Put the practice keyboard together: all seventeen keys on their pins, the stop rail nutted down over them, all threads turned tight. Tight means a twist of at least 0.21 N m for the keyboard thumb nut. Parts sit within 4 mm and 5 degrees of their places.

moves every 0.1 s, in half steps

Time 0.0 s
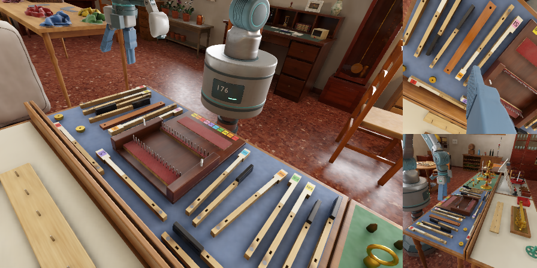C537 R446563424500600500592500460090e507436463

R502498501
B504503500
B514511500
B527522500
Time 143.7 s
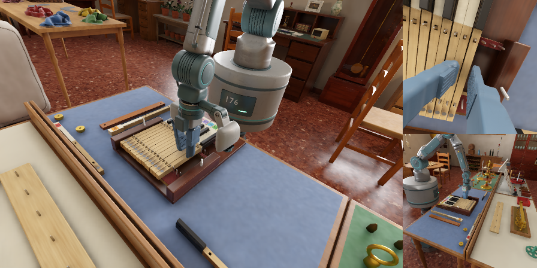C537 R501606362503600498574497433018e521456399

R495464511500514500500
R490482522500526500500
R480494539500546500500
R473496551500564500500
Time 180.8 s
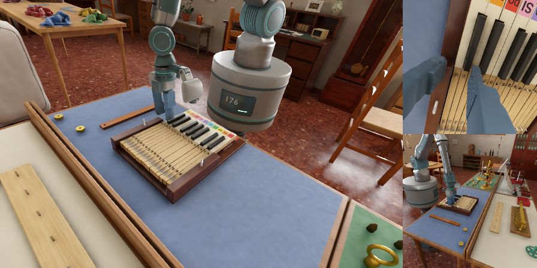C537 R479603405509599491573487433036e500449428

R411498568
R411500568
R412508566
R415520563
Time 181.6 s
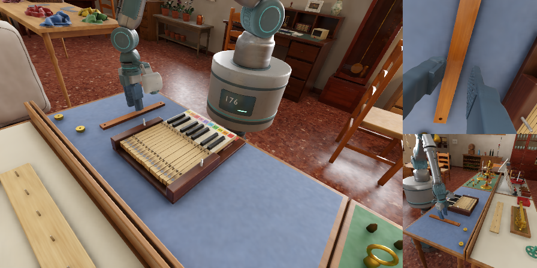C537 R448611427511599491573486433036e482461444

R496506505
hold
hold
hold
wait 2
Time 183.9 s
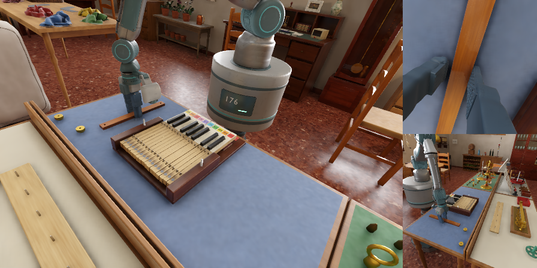C537 R447620428509599492573488433028e477468443

hold
hold
hold
R503492499
R503482499
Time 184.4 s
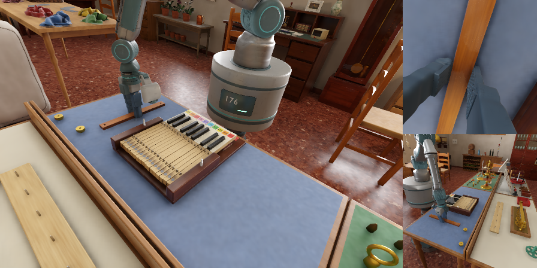C537 R447620428510599492573487433027e477468443

R505456498499498502500
R510432493499494502500
R520414480500482500500
R531410465501468498500
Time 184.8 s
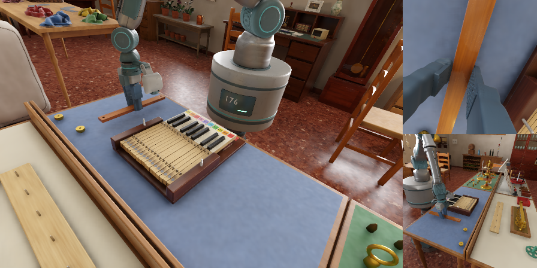C537 R448609426509599492577487437027e484459443

R542414449501456498500
R551426439500448500500
R555448435498442499500
R558470434499440497500
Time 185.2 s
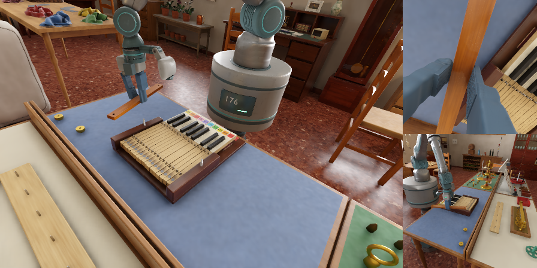C537 R457594415511599496594488467027e496449437

R559488432501440498500
R558494429500440500500
R558496429498440499500
R557496431498440499500
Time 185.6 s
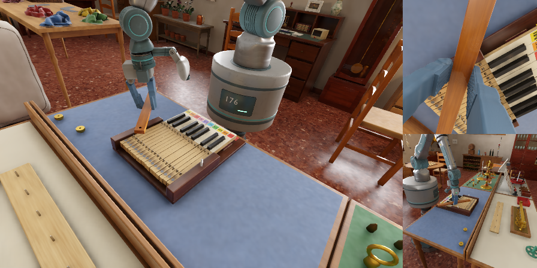C537 R469593401513599501599487508027e502447428

R557498431500440500500
R559498432500440500500
R557498431498440499500
R554500432498442499500
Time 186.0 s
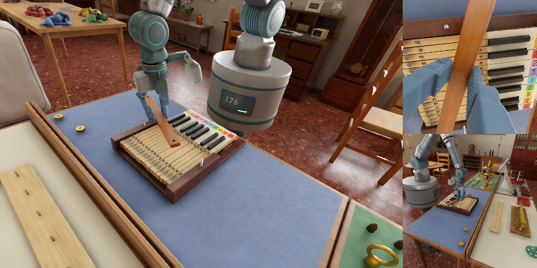C537 R479593389512599506589487544027e510448418

R548508440498450499500
R541518452500458500500
R526522470500472500500
R514520484500486500500
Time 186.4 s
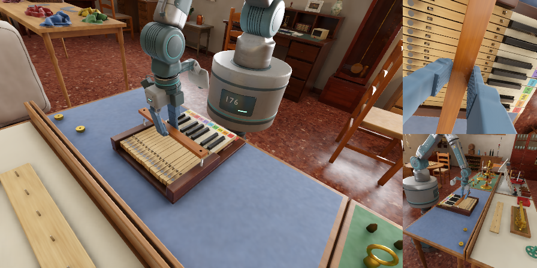C537 R488596377509599510568486572027e514451409

R507510494498496499500
hold
hold
R501496503
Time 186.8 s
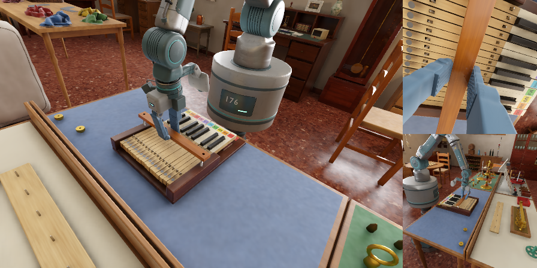C537 R488598376509599510567487573027e514452408

hold
hold
R499502502
R497506501499500502500
R497510501
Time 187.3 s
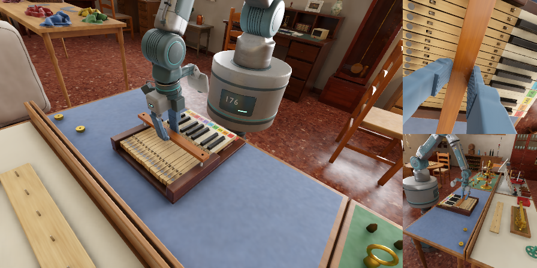C537 R488599376509599509567487573027e513453408

R502512501
R502516501
R502518501
R502520501
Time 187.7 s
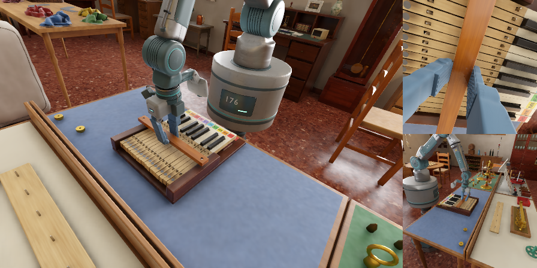C537 R488603376509599509567487573027e512455406

R502518501
R502514501
R502510501
R502506501
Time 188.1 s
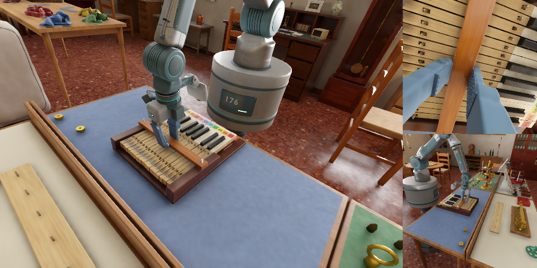C537 R488606376509599509567487573027e510457405

hold
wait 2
R502496501500500500510
R502496501500500500509
hold
